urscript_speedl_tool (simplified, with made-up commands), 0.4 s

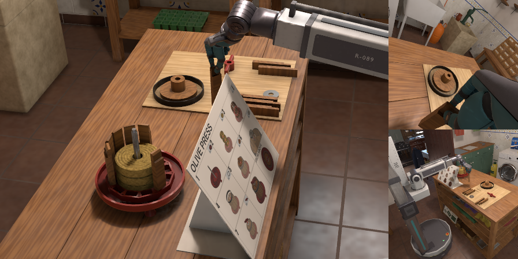R 17 925 1595, -1 100 -1, -51 0 86, 0, tips 16 40 121, 16 60 122, 7 33 70, -8 29 65, -17 31 57. Base. Camera 1137, -3 58 81, 100 5 0

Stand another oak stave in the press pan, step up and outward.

speedl(in_tool([0.248, -0.127, -0.032, 0.02, 0.03, -0.79]), a=5)
rq_move(255)
set_thumb([0.000, 0.000, 0.000])
set_index([0.000, 0.000, 0.000])
set_middle([0.000, 0.000, 0.000])
set_ring([0.000, 0.000, 0.000])
set_little([0.000, 0.000, 0.000])
set_base([0.000, 0.000, 0.000])
